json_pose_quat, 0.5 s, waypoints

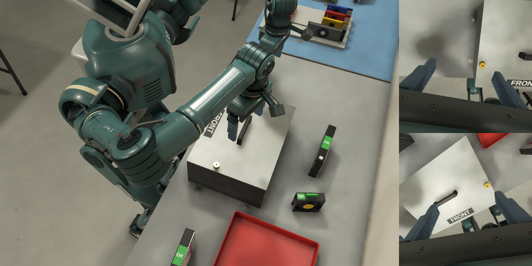R 404 -86 307, 0 0 -100, -33 -95 0, 96. L 389 209 249, 0 0 -100, -20 -98 0, 96. Base. Camera 514 -627 1017, -23 54 -81, 92 39 -1
{"right": {"position": [0.404, -0.086, 0.307], "rotation": [0.001, 0.986, -0.166, 0.000], "gripper": 0.096}, "left": {"position": [0.389, 0.209, 0.249], "rotation": [0.000, -0.995, 0.099, 0.000], "gripper": 0.096}, "base": [0.000, 0.000, 0.000]}

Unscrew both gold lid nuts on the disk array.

{"right": {"position": [0.390, -0.100, 0.277], "rotation": [0.001, 0.763, -0.646, 0.000], "gripper": 0.029}, "left": {"position": [0.354, 0.159, 0.189], "rotation": [0.000, -0.915, 0.403, -0.003], "gripper": 0.029}}
